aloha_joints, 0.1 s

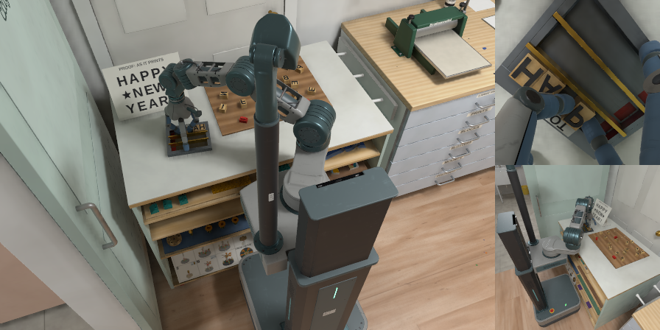R joints 30 -80 55 59 -1 67 -33, 535 307 28, 0 0 -100, 12 99 0, 18, tips 0 -17 157, 98 0 156, 0 20 157, -97 0 156. Torso joints 587. Base. Camera -624 350 1206, 60 -15 -78, -30 -95 -5
[0.529, -1.390, 0.957, 1.022, -0.014, 1.161, -0.574, 0.11, 0.000, -0.017, 0.157, 0.098, 0.000, 0.156, 0.000, 0.020, 0.157, -0.097, 0.000, 0.156, 0.587, 0.000, 0.000, 0.000]

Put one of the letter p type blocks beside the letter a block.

[0.434, -1.335, 0.971, 0.988, 0.129, 1.243, -0.659, 0.03, 0.000, -0.016, 0.157, 0.099, 0.000, 0.156, 0.000, 0.021, 0.157, -0.097, 0.000, 0.156, 0.587, 0.000, 0.000, 0.000]
